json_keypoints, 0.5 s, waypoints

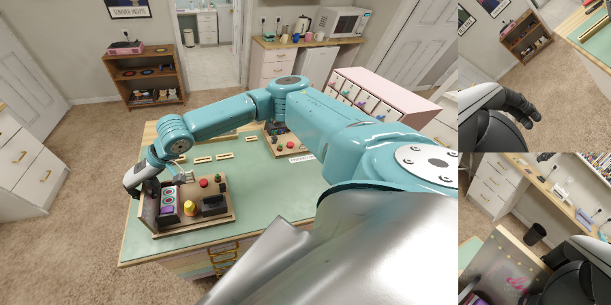R 446 -42 104, 0 6 -100, 50 86 5, 4, tips 15 36 125, 24 55 126, 7 56 125. L 418 299 196, 0 -1 -100, -94 35 -1, 60, tips 15 -9 125, 24 -84 125, 7 -84 125. Base. Head -42 47. Camera 123 -53 534, 51 -46 -73, -67 -74 0
{"right": {"points": [446.1, -49.3, 224.3, 440.1, -52.5, 103.9, 452.4, -31.5, 105.1], "thumb": [14.9, 36.1, 124.6], "index": [23.6, 55.3, 126.0], "middle": [6.9, 55.7, 125.2]}, "left": {"points": [417.3, 300.5, 316.0, 380.4, 313.2, 195.7, 455.0, 285.5, 196.3], "thumb": [15.1, -9.4, 124.6], "index": [24.2, -84.2, 125.5], "middle": [6.8, -83.8, 125.0]}, "base": [0.0, 0.0, 0.000], "head": [-0.735, 0.822]}

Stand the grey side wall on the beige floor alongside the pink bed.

{"right": {"points": [446.0, -49.1, 213.9, 441.1, -50.5, 93.6, 451.1, -33.2, 94.6], "thumb": [15.3, 47.4, 121.2], "index": [22.2, 48.6, 123.7], "middle": [6.2, 50.0, 123.0]}, "left": {"points": [417.4, 300.4, 316.0, 380.6, 313.2, 195.7, 455.1, 285.5, 196.3], "thumb": [15.1, -10.0, 124.5], "index": [24.2, -83.5, 125.5], "middle": [6.8, -83.1, 125.0]}}
